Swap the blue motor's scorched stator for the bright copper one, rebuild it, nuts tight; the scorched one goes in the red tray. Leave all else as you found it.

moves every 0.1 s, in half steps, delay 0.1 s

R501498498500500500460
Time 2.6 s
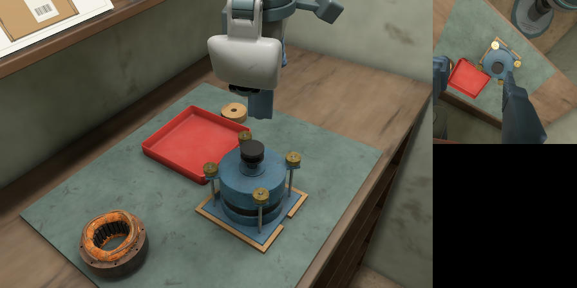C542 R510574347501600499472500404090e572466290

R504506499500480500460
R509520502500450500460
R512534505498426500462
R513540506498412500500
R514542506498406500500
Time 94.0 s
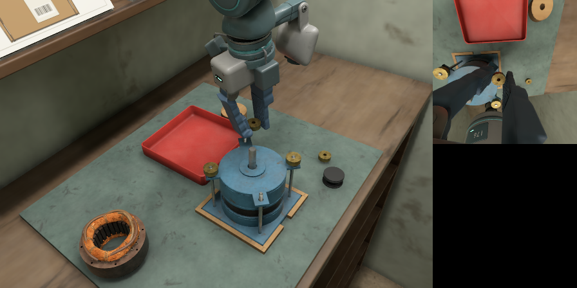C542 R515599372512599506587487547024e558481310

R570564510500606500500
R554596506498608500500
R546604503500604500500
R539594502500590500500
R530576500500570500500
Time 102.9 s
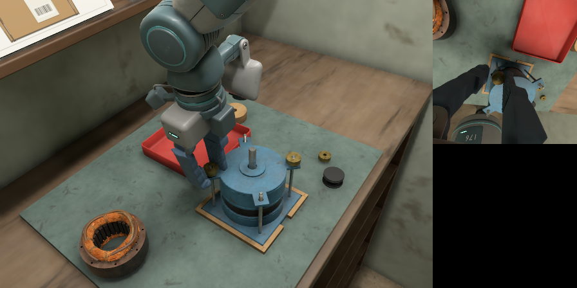C542 R493606353509599511562486577031e548483302

R510496491499580501500
R508498488499602501500
R507498486500612500500
R503498482500616500500
R502496482498616500500
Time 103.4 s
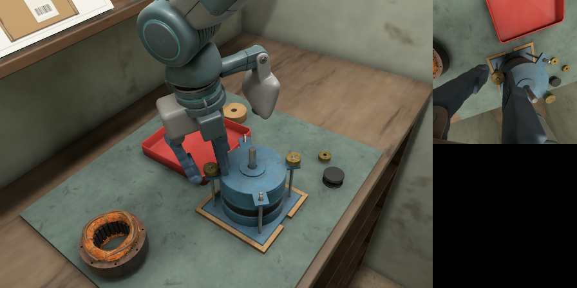C542 R495606351513599503597486520031e547485304

R498496482498618502500
R495498485500618500500
R493498485500616500500
R489498488498616501500
R488496489499616501500
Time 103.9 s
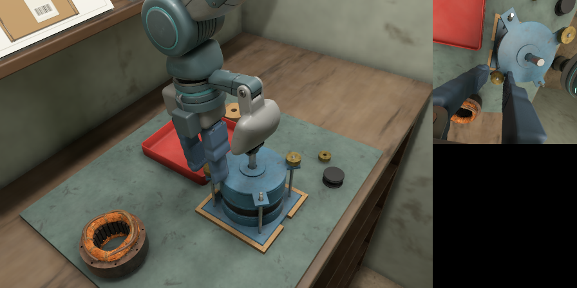C542 R493606348510599490567486427031e547486306

R488496493499616502500
R486496497499616502500
R486498500500616502500
R486498503500616500500
R489498505500618500500
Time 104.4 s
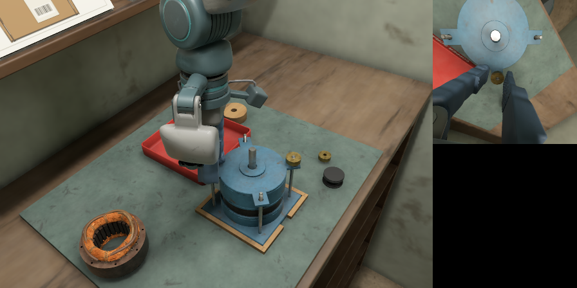C542 R490605347496599487472486405031e550484307

R490498507499618503500
R494496508500616503500
R495498509499616502500
R497498512500616500500
R501498513500618500500
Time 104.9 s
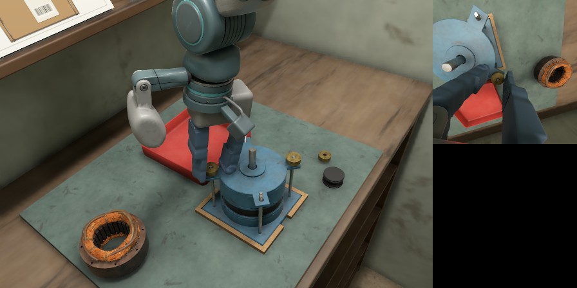C542 R487606349487599496404486475031e552481305

R503498512500618502500
R508498511500618502500
R510498509501616502500
R512498507500616500500
R514498503500618500500
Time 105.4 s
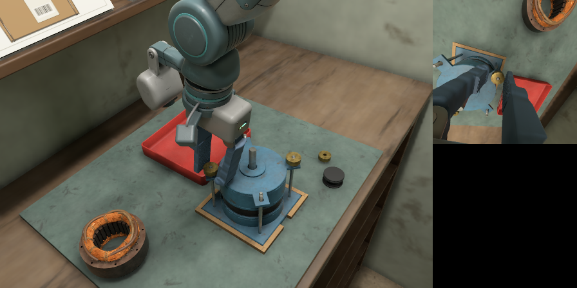C542 R488606353490599509429486569031e552480302

R516500501500618500500
R512500498502594501500
R509500498502550500500
hold
R504498496
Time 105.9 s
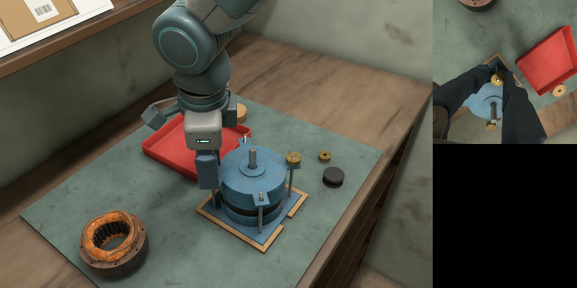C542 R491606354500599514503486599031e550481302

hold
R502498496500500500469
hold
hold
hold
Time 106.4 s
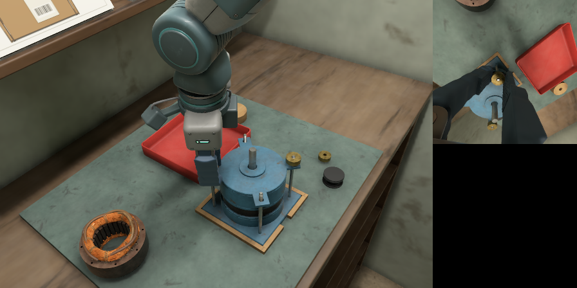C542 R491606354500599514504486599025e550481301

R502498496498496500500
R498498496498476500500
R496498496500450500500
R492498494502418502500
R491498493502396500500
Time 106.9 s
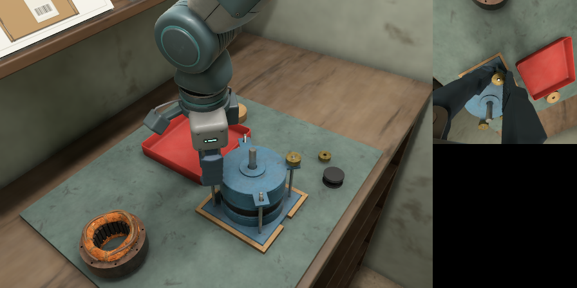C542 R490606354498599513481486597024e550481302

R491498489502384501500
R491498486502382501500
R494498485502382501500
R497498484502380499500
R499498485502380499500
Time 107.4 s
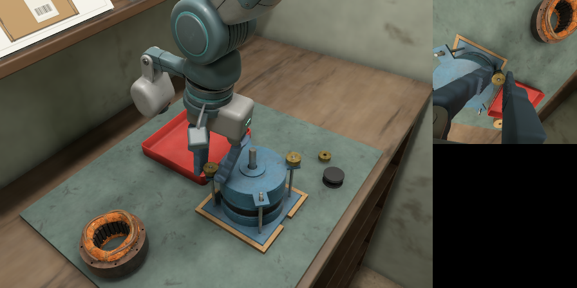C542 R488606352487599504408487536024e552480303

R502498483500380500500
R505498484500382500500
R506498485500382500500
R509498486500382500500
R513498487500382500500
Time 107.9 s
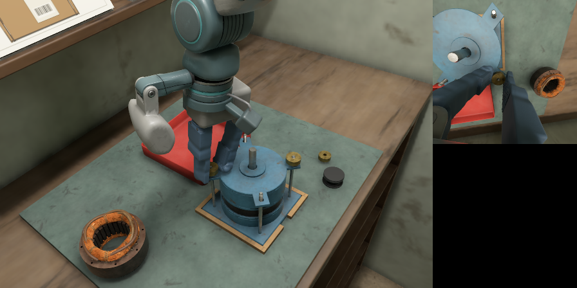C542 R488606348490599491423486438024e552482306

R513498490500380500500
R514498493500380500500
R515498494502382499500
R516498497502382500500
R514498501500382500500
